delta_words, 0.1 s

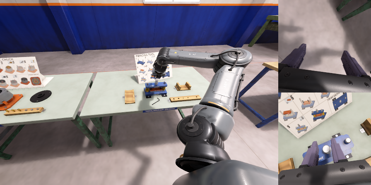R 156 437 675, 9 76 64, 99 0 -14, 34. L -356 762 -76, -15 94 30, 61 -16 78, 94. Base. Head -73 43. Camera 1506, 0 68 73, 100 0 0

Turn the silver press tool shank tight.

R left 1 down 2 tipnear 9 tipleft 1 L right 0 B500500500 E501500
